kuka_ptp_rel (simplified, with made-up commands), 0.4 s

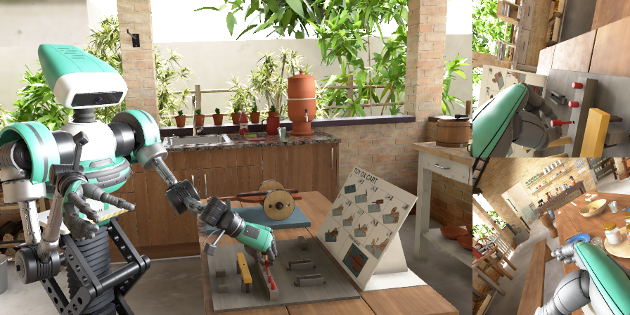R joints 16 7 9 137 -12 -75 86, 523 -327 351, 91 23 -34, 27 -96 8, 96, tips 15 -12 123, 21 106 124, 4 106 125, -13 107 122, -28 104 102. L joints 47 -1 -39 68 -24 -90 29, 614 119 85, -3 54 -84, -99 -14 -6, 1, tips 16 -34 125, 16 -57 126, 6 -44 67, -10 -41 60, -22 -40 54. Torso joints 286. Base. Camera 1150 -837 603, -54 82 -19, 84 54 -4

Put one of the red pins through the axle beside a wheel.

R: PTP_REL {A1 0.18, A2 0.01, A3 -0.07, A4 0.10, A5 -0.05, A6 -0.22, A7 -0.04}
L: PTP_REL {A1 7.26, A2 1.81, A3 2.95, A4 -0.63, A5 3.52, A6 -3.32, A7 -4.58}
L: GRIP(0.3)
L: SET_thumb({thumb_x -0.5, thumb_y -1.0, thumb_z -0.7})
L: SET_ring({ring_x 0.0, ring_y 0.0, ring_z -1.1})
